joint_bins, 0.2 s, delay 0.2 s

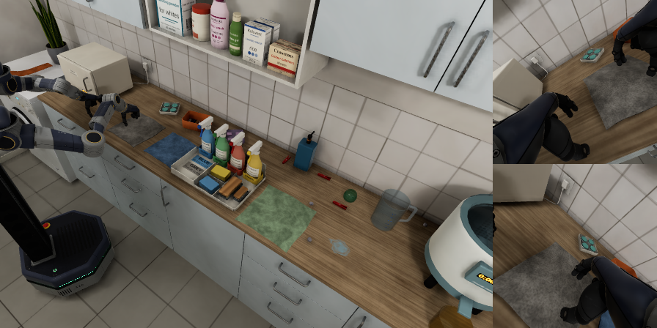R joints 13 72 -79 71 57 -58 27, 589 55 103, -2 5 -100, 83 56 1, 63, tips 15 8 125, 23 86 126, 7 85 125, -10 41 66, -21 39 59. L joints 59 60 -91 124 27 -96 84, 443 200 114, 6 -11 -99, -89 -45 -1, 62, tips 15 -7 125, 23 -87 126, 6 -81 124, -10 -40 66, -21 -39 59. Torso joints 637. Base. Camera 334 -1471 1197, 41 58 -70, 85 -52 7

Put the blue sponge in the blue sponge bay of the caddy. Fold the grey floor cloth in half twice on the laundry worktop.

128 128 128 128 128 128 128 167 128 128 128 128 128 128 128 128 128 128 128 128 128 128 128 128 128 128 128 128 128 128 189 128 130 128 127 126 128 128 129 123 128 128 128 128 128 128 128 128 128 128
